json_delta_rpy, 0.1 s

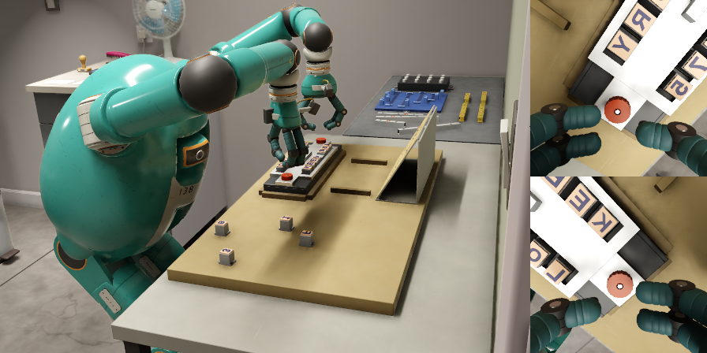R 394 -39 95, -2 2 -100, 73 -68 -2, 25, tips 0 -21 130, 12 20 131, -12 21 131. L 399 227 96, 1 0 -100, -85 -53 -1, 24, tips 0 21 129, 12 -21 131, -12 -20 131. Base. Camera 806 -1202 539, -34 87 -36, 94 35 -6

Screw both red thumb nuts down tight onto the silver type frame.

{"right": {"position": {"x": -0.2, "y": -4.7, "z": 13.0}, "grip": 0.44, "thumb": {"thumb_x": 0.0, "thumb_y": -3.9, "thumb_z": 5.5}, "index": {"index_x": 0.0, "index_y": 7.7, "index_z": 11.0}, "middle": {"middle_x": 0.0, "middle_y": 8.4, "middle_z": 11.1}}, "left": {"position": {"x": -0.1, "y": 4.7, "z": 13.1}, "grip": 0.44, "thumb": {"thumb_x": 0.0, "thumb_y": 3.6, "thumb_z": 5.0}, "index": {"index_x": 0.0, "index_y": -8.5, "index_z": 11.0}, "middle": {"middle_x": 0.0, "middle_y": -7.7, "middle_z": 11.0}}}
